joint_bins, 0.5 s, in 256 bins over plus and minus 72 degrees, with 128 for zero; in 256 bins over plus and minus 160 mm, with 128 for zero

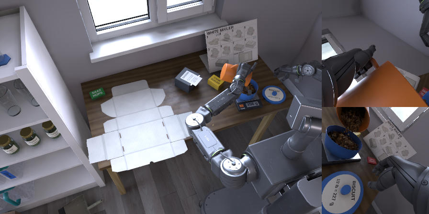R joints 113 79 -121 98 100 -37 -10, 542 -389 117, 13 5 -99, 90 40 14, 27, tips 13 20 104, 18 59 105, 4 59 106, -11 59 102, -23 61 92. L joints 71 9 -80 83 -26 -28 84, 617 -190 213, 69 -53 -50, -27 45 -85, 0, tips 45 -84 65, 19 -38 47, 4 -37 44, -10 -35 39, -24 -35 46. Torso joints 604. Base. Camera -175 559 1261, 55 -16 -82, -33 -94 -3

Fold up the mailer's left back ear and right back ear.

128 128 128 128 128 128 128 86 128 128 128 128 128 128 128 128 128 128 128 128 128 128 128 125 128 131 128 127 129 130 0 128 128 128 128 128 128 128 128 128 128 128 128 128 128 128 129 128 128 128
